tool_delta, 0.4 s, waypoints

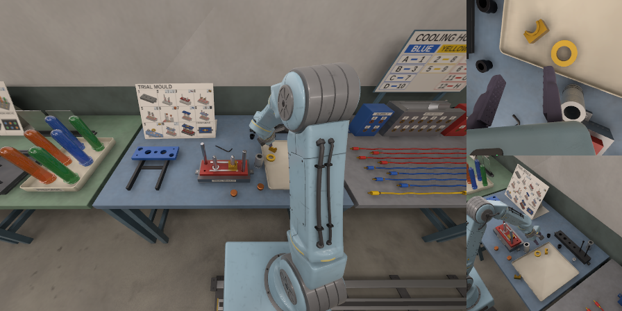R 177 513 554, 34 87 36, 47 18 -87, 52. Base. Head 0 47. Camera 617, 0 73 68, 100 0 0

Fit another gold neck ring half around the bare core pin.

R521510548509517458500 B500500500 E499500
